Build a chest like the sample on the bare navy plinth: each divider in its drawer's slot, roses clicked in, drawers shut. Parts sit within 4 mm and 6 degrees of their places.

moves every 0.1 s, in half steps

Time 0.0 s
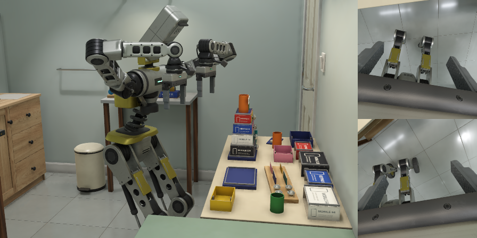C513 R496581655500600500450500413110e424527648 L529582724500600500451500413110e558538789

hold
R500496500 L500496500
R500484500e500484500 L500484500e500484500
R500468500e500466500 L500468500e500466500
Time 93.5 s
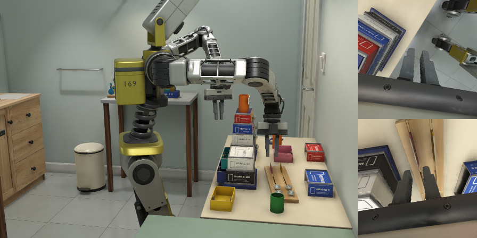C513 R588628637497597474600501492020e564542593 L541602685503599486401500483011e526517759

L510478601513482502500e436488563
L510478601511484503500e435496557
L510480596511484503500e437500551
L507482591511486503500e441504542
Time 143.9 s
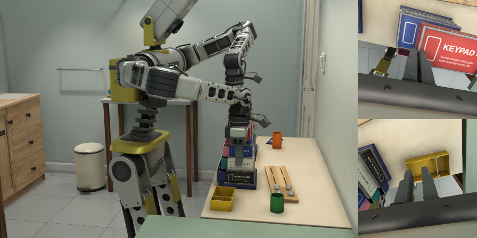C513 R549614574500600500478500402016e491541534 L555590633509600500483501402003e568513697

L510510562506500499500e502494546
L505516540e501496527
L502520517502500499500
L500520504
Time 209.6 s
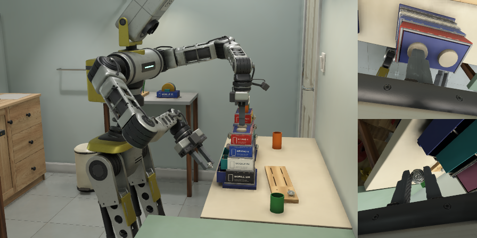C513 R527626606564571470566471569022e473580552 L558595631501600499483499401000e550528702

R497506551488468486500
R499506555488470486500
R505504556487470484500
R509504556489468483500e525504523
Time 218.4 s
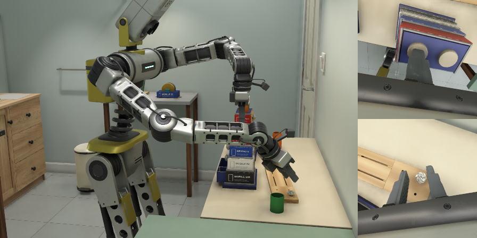C513 R594628578559576529544500410031e490579568 L558595631501600499483499401000e550528702

R513516502
hold
R503500501500500500500
hold
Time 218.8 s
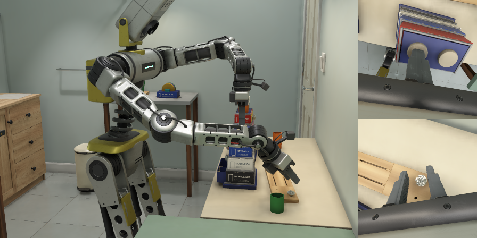C513 R594629579561574528542500409031e490580569 L558595631501600499483499401000e550528702

hold
R501526497500500500504
R501550497
R502556499
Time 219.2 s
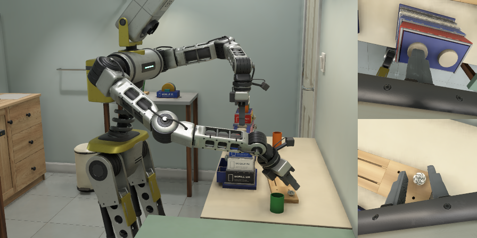C513 R594636579561574528542500409035e491581571 L558595631501600499483499401000e550528702

R503546501
R503528501500502500500
R502512499
hold
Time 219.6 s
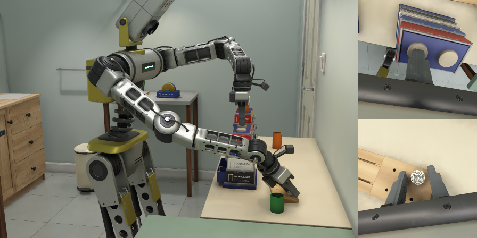C513 R594641579561574528541500409035e492582575 L558595631501600499483499401000e550528702

hold
R502502499500500500465
hold
hold
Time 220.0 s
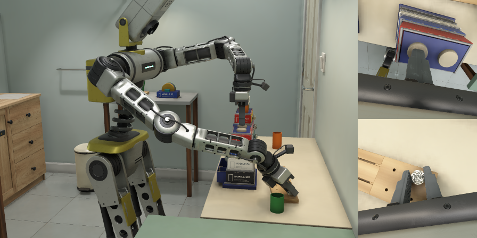C513 R594641579561574528541500409022e492582575 L558595631501600499483499401000e550528702

hold
R501500502
R500484500
R498466496499498503500
R487454489492490506500e487482462
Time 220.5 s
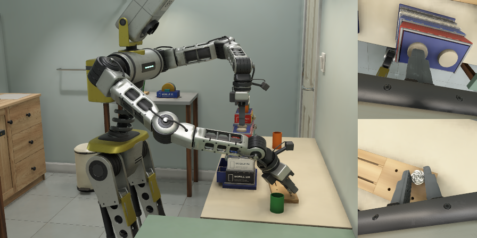C513 R594638579561574528542500409022e491582572 L558595631501600499483499401000e550528702

R471450484485484510500
R449454477479480511500
R435460475476478510500
R428470479476476510500
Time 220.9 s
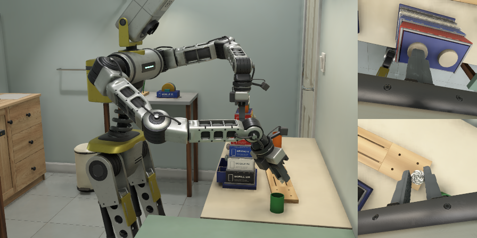C513 R584626574552582523554490417022e483578560 L558595631501600499483499401000e550528702

R426476484475476509500
R427482491474474507500
R430486496473474505500
R434490503472474503500
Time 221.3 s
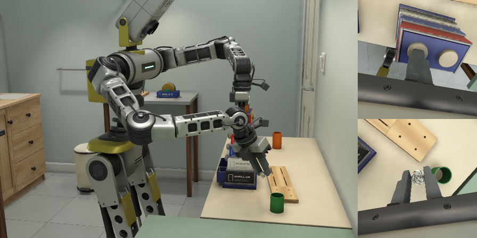C513 R567621572544589515569477432022e473576550 L558595631501600499483499401000e550528702

R436494511473474501500
R441496517475474500500
R446498522476474497500
R449502527476474497500
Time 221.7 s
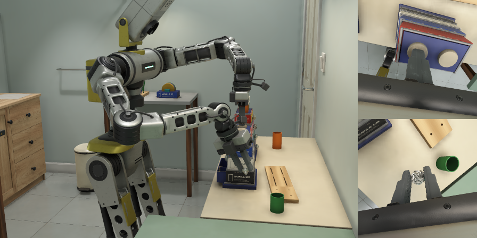C513 R554619575543590505580464452022e464575545 L558595631501600499483499401000e550528702

R452504530477474494500
R459504533477474491500
R460506537477474491500
R463508537477474491500
